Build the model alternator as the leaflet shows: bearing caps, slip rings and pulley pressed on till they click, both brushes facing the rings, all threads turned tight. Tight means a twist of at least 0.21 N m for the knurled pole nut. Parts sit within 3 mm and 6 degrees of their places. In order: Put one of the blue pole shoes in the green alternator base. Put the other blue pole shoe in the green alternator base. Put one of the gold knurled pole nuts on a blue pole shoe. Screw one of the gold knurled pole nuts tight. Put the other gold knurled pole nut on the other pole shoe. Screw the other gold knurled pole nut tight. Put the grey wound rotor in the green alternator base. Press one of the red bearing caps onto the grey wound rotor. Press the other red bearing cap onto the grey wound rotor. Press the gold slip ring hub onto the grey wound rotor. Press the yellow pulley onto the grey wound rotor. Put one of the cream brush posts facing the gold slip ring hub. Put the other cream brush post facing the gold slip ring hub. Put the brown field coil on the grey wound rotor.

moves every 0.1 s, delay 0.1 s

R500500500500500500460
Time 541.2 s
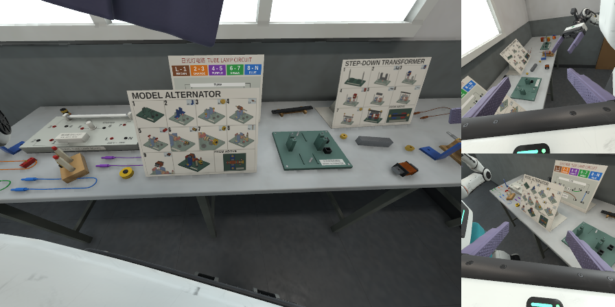C548 R576535289424548544561531573128e629534191 L488506290589533532534501406128e387541296 E512548

R495504503499502498460
R488511508497506494460
R480520514495511489500
R472527519494515485460
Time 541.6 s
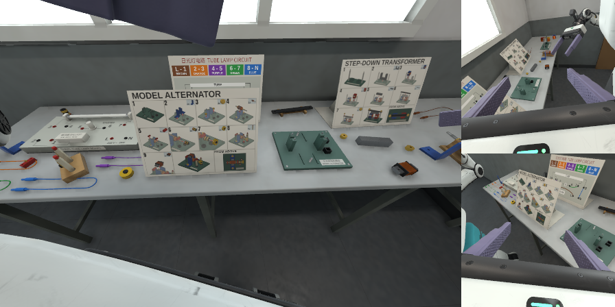C548 R574537290428552546566530569120e629534192 L488506290589533532534501406128e387541296 E512548

R467531521493516484460
R465531523492517485460
R465531524491517486460
R465531523490517486460
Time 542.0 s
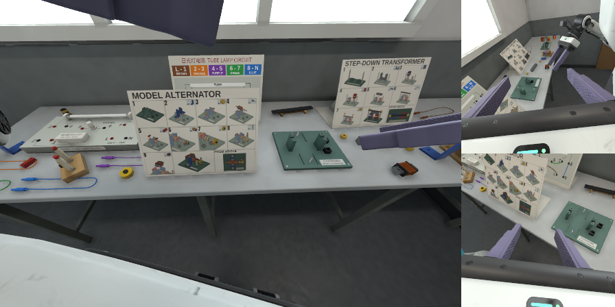C548 R558552300457573552587518547065e631540213 L488506290589533532534501406128e387541296 E512548

R465530521490517487474e471493589
R466529520490517487500
R471525516490515489500
R477519511492511492500e466489545
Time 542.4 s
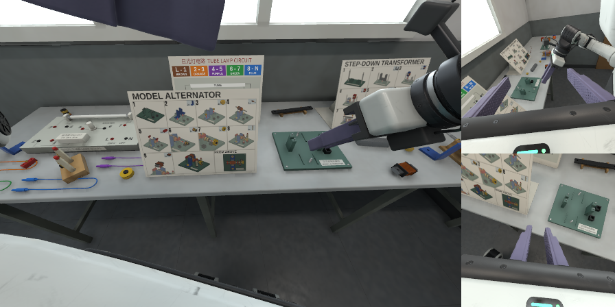C548 R543566309485587547597505522028e620540251 L488507290589533532534501406128e387541296 E512548

R487512506495507495500e480488523
Re492494508
hold
R500500500
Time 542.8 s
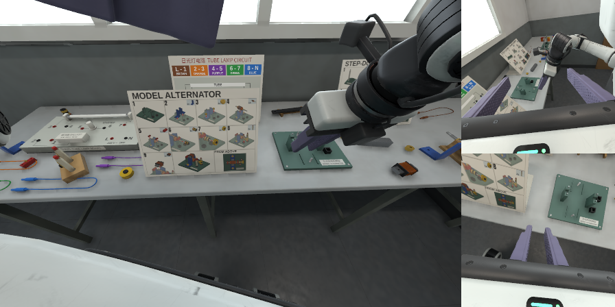C548 R539569311495591542599499513028e609535264 L488506290589533532534501406128e387541296 E512548

hold
B498500503
B494500511
B488500523
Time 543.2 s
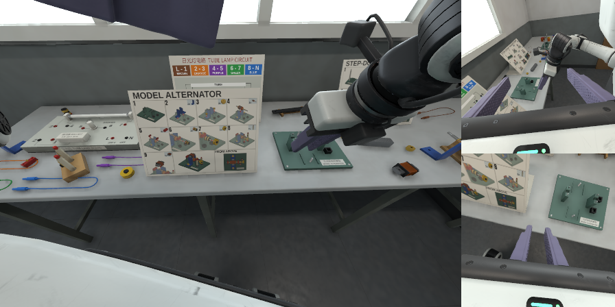C549 R538570311495591542599500513028e609535264 L488507290589533532534501406128e387541296 E512548

B482499535
R498499500 B476499545
L499500499 B471499554
B466498562
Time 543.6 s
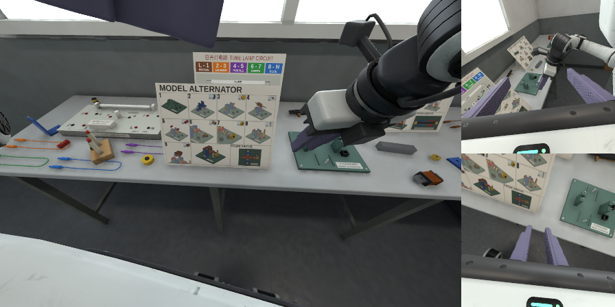C549 R538570312494591542599500513028e611535263 L488507290589533532534501406128e389541299 E512548

B463498569
B461497574
B460497576
R500500500 L500500500 B459497577
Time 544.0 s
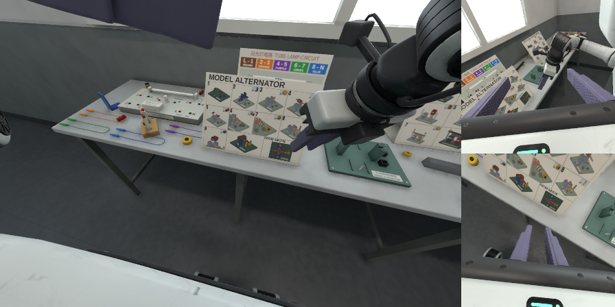C549 R538569312495591542599500513028e611535263 L488507290589533532534501406128e390541301 E512548

B459497577
B460497575
B462497571
B466498566
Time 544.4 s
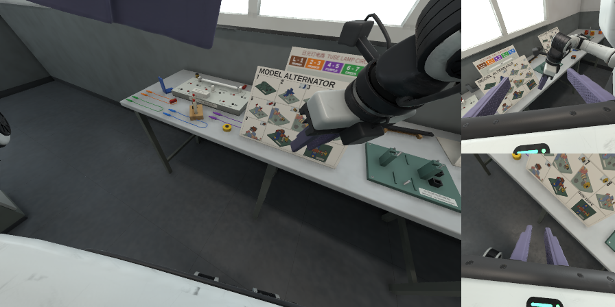C548 R538569312495591542599500513028e609535265 L488507290589532532534501406128e387541296 E512548

B470498558
B474499549
B479499540
R501500500 L501500500 B484500529
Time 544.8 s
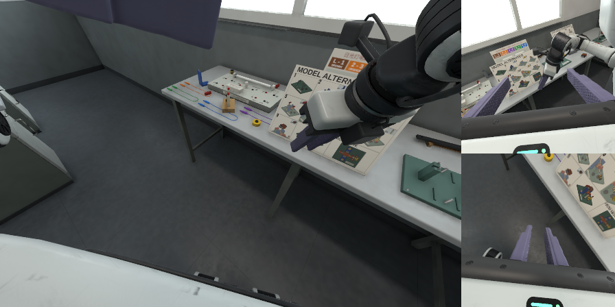C548 R538569312495591542599500513028e610535264 L488507290589533532534501406128e389541299 E512548

B491500518
R501501500
R501501500 L502500501 B505500505
B512500510
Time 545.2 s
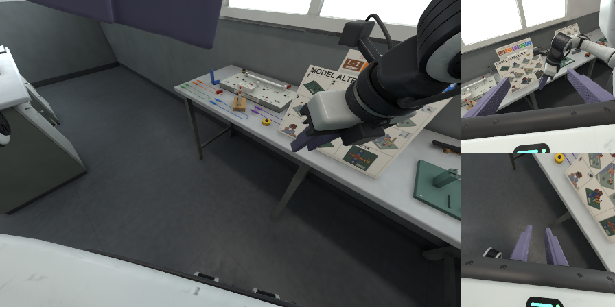C548 R538569311495591542599500513028e609535264 L488507290589533532534501406128e387541296 E512548

B521500518
B529501525
B537501531
L499501502 B543502537
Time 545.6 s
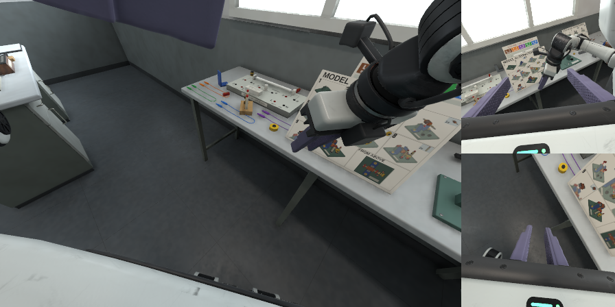C548 R538569311494591542599500513028e610535261 L488506290589533532534501406128e388541295 E512548

B549502542
R499500501 L499500501 B555502547
B560503551
B564503555
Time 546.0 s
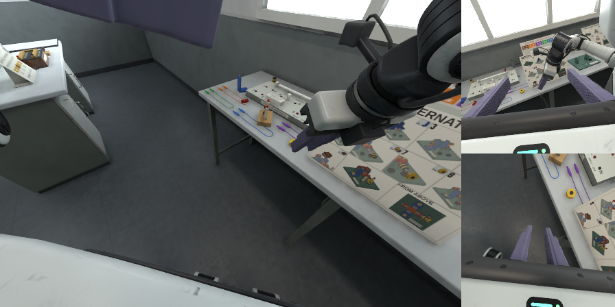C548 R538569311494591542599500513028e609535259 L488506290589533532534501406128e388541295 E512548

B567504558
B569504559
B570504559
B570504560
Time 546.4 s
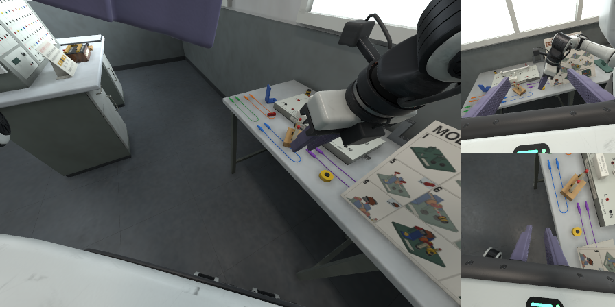C548 R538569311495591542599500513028e609535258 L488506290589533532534501406128e388541294 E512548

B569504559
B567503557
B564503555
R500500500 B560503552
